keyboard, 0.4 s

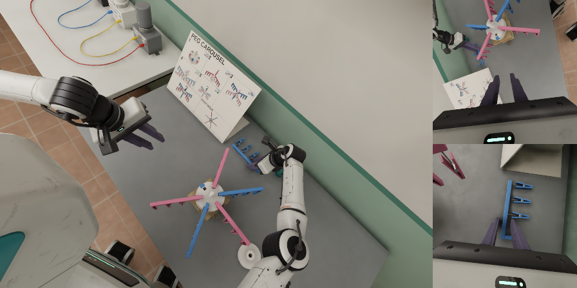R 279 815 371, -22 94 27, 76 -1 65, 32. L -103 552 305, 42 89 19, -77 46 -44, 30. Base. Camera 832, 13 86 49, 99 -14 0

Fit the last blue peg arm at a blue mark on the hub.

R> x32
